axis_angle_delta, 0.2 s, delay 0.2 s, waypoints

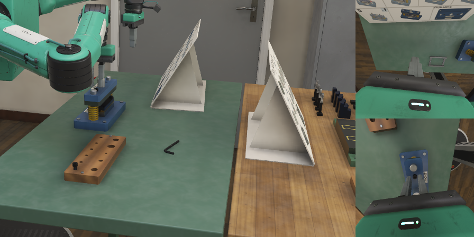R 391 -146 136, 0 -1 -100, -99 12 0, 18. L 481 263 181, 0 0 -100, -29 -96 0, 0. Base. Camera 589 -1694 582, 4 94 -34, 100 -2 5

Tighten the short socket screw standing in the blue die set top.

right position: 0.0 0.0 0.0; rotation: 0.01 0.00 1.00 53.7
left position: 0.0 0.0 0.0; rotation: 0.19 -0.25 0.95 0.5
base: 0.0 0.0 0.0
